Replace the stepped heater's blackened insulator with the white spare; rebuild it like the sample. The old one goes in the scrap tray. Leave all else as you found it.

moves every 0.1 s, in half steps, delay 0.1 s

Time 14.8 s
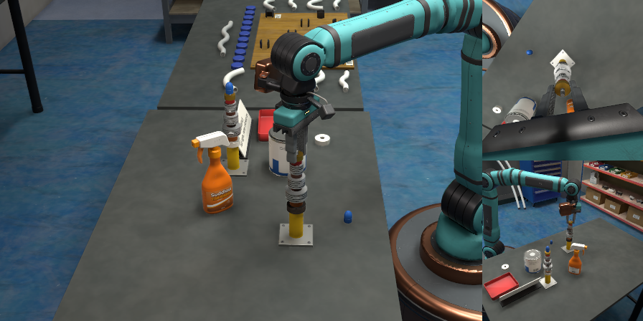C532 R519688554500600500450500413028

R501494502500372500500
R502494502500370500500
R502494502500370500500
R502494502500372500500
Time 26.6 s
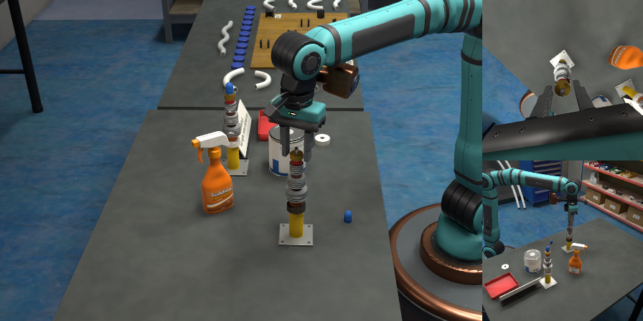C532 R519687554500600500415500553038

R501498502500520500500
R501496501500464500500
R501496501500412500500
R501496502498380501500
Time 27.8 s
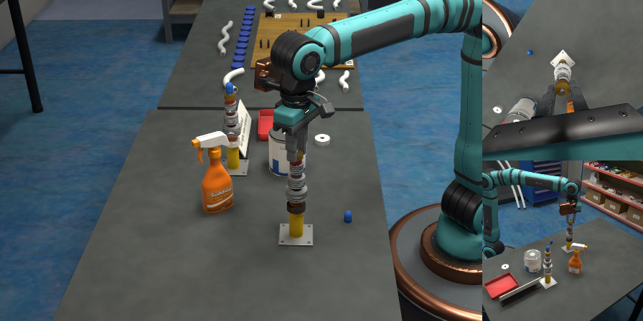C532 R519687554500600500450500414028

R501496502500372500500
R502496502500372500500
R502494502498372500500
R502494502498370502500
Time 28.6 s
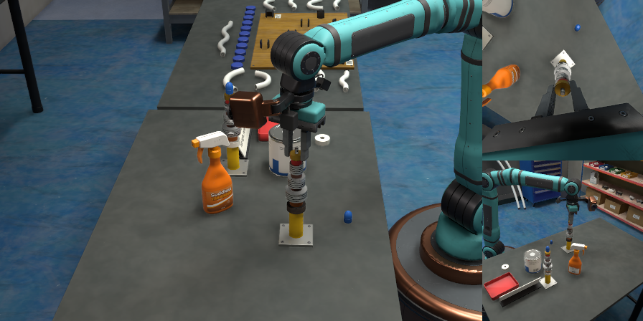C532 R519687554500600500590500456028

R501494502499370498500
R502494502498372498500
R502494502498372498500
R501494503498372499500
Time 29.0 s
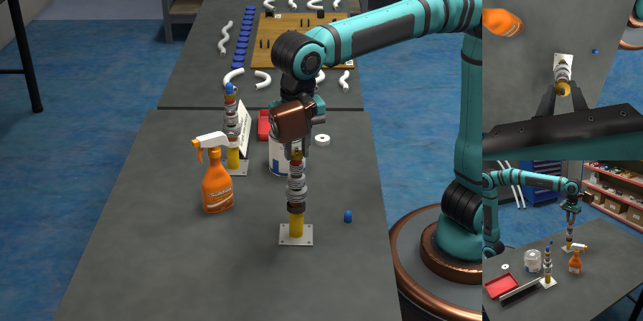C532 R519687554500600500593500536028

R501494503500372500500
R502494501500372500500
R501494502500370500500
R501492502500370500500
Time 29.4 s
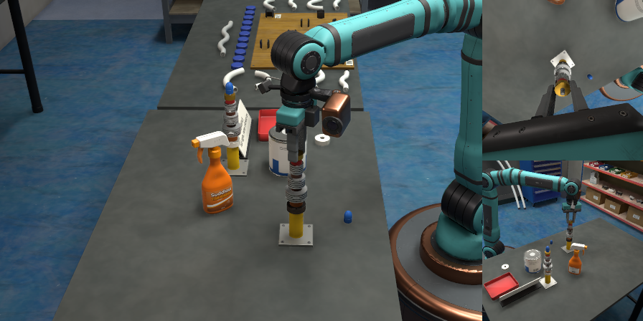C532 R519687554500600500537500593028

R501492502500378500500
R502492502500418500500
R502492502500460500500
hold
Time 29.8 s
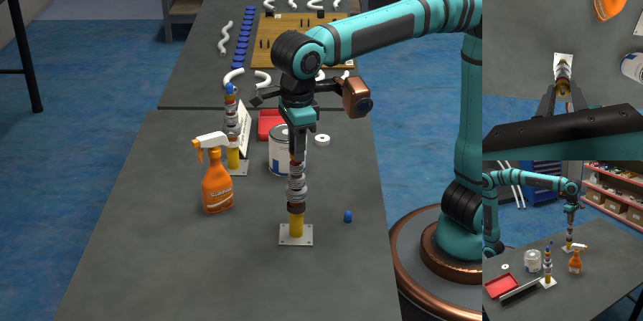C532 R519687554500600500472500596028

hold
hold
R501494503500508500512
R501494503500520500500
R501494502500558500500
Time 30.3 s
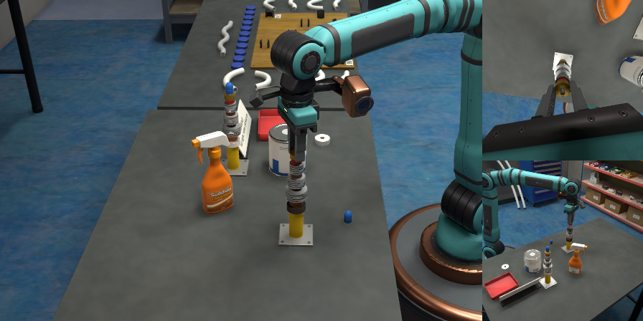C532 R519687554500600500471500596036

R501498502500596500500
R502498502500622500500
R502498502500630500500
R500498502500632500500
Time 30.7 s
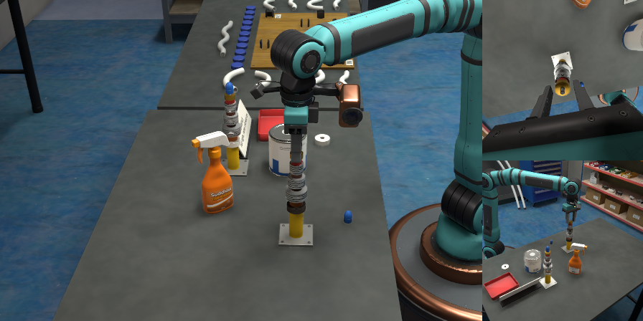C532 R519686554500600500521500598040

R501498502500632500500
R501498502498630501500
R503498503499630502500
R503498502499630502500
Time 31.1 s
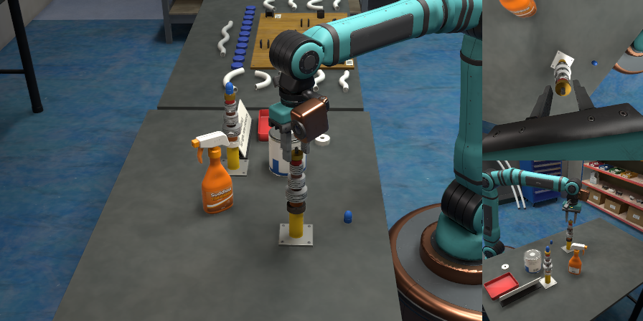C532 R519687554501600500587499549040

R501498503499632502500
R502498502500632502500
R502498502500632500500
R503498501500630500500
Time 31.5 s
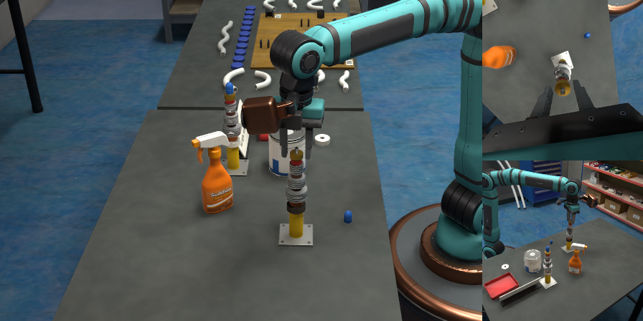C532 R519687554500600500595500468040

R501498502500630500500
R501498501501630501500
R502496504502630501500
R501498503502630501500
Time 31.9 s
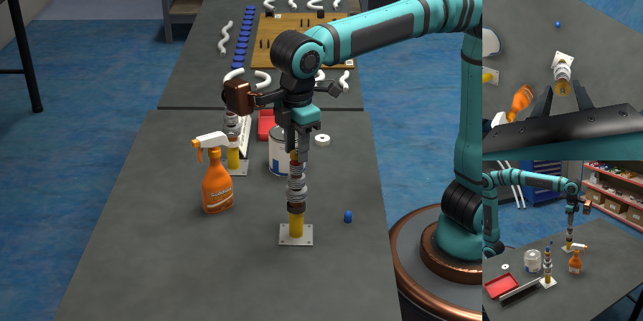C532 R519687554500600499540499408040

R502498502500632500500
R502498502500632500500
R502498501500630500500
R501498502502630499500
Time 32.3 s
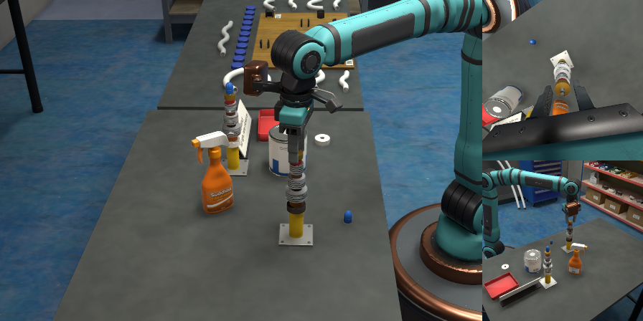C532 R519687554500600499459499409040

R501498502502630499500
R502498501501632498500
R504498502498632499500
R501498502498630499500
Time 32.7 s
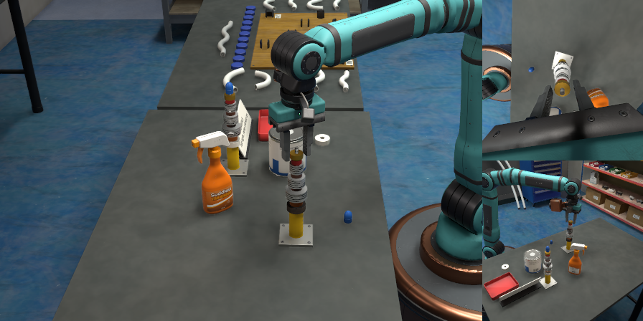C532 R519687554500600500405500469040

R502498504500626500500
R502498502500610500500
R503498501500588500460
R501496502499556498500
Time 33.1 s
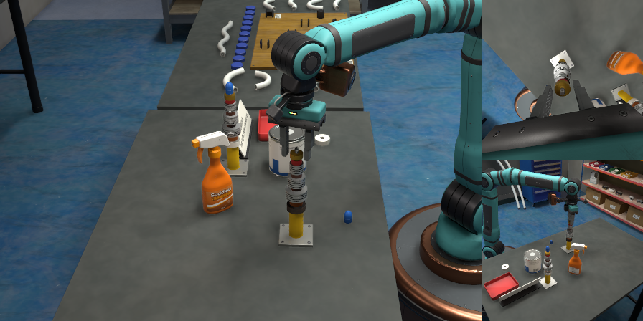C532 R519687554499600501412499547040

R502496503499520498500
R501496502499464498500
R501496501500412500500
R501496502500382500500
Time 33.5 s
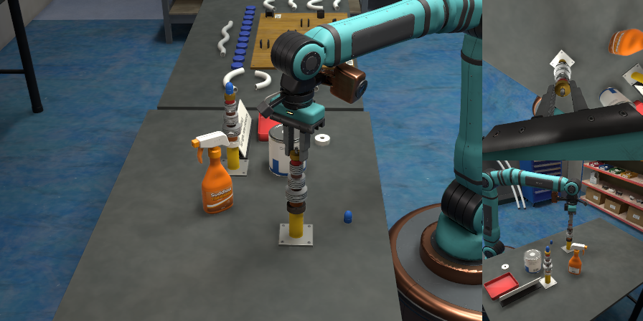C532 R519687554500600501421500561028

R501496502500372500500
R501496502500372500500
R502496502500370500500
R502496502500370500500
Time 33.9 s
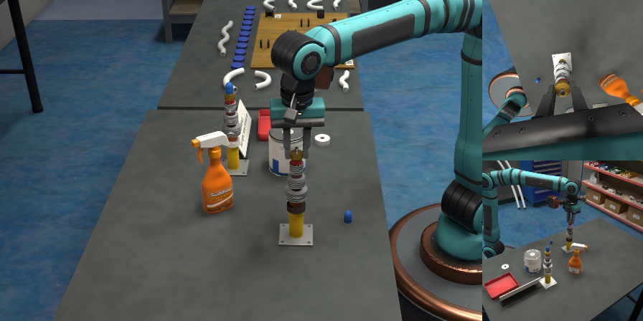C532 R519687554500600500401500488028

R501494503500372500500
R501494503500372500500
R501494501500372500500
R501494502500370500500
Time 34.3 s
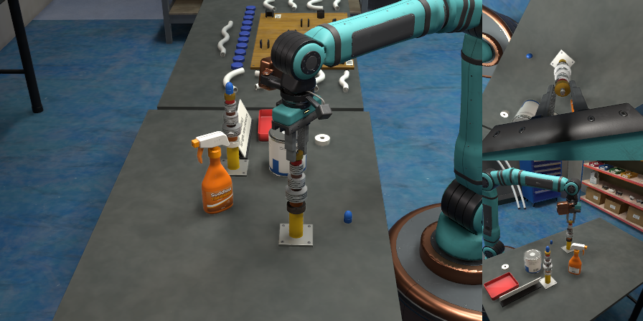C532 R519687554500600500441500419028

R501494502500372500500
R500494502500372500500
R502494502500372500500
R502494502500370500500
